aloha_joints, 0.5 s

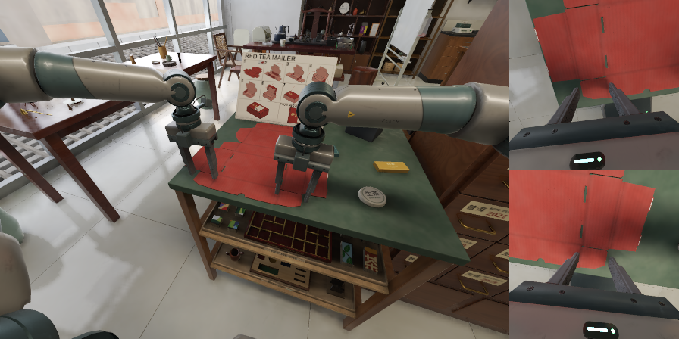R joints 102 20 -94 109 -79 84 -86, 522 -4 27, 1 5 -100, -9 -99 -5, 72. L joints 120 50 -120 113 108 -75 50, 548 279 27, -1 -5 -100, -9 -99 6, 71. Torso joints 519. Base. Head 13 41. Camera 137 20 433, 74 17 -65, 22 -98 0
[2.101, 0.871, -2.091, 1.968, 1.878, -1.314, 0.879, 0.56, 1.783, 0.346, -1.633, 1.902, -1.387, 1.461, -1.504, 0.56, 0.519, 0.000, 0.000, 0.000, 0.220, 0.707]

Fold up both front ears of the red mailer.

[2.075, 0.862, -2.097, 1.976, 1.846, -1.294, 0.900, 0.56, 1.760, 0.338, -1.646, 1.898, -1.413, 1.448, -1.501, 0.56, 0.518, 0.000, 0.000, 0.000, 0.222, 0.708]
